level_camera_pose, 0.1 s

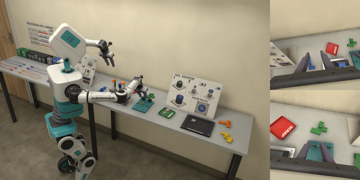R 96 1128 1774, 24 87 44, 88 0 -48, 45. L -206 908 1966, 21 90 38, 88 0 -48, 49. Base. Camera 1178, 1 51 86, 100 -2 0
R524782694524587544588500452045 L449727741521590538588500452049 B500500500

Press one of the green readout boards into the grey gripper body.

R524782693524587544588500452027
